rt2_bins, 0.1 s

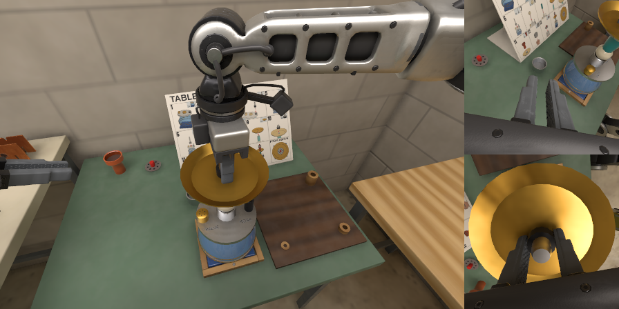R 381 14 283, 0 0 -100, -97 -26 0, 31. L 360 290 300, 58 -58 -57, -71 -71 -1, 13. Base. Head 0 43. Camera 123 0 560, 73 0 -68, 0 -100 0

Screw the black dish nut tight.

0 128 128 128 128 128 127 191 128 128 128 128 128 128 225 128 128 128 128 128
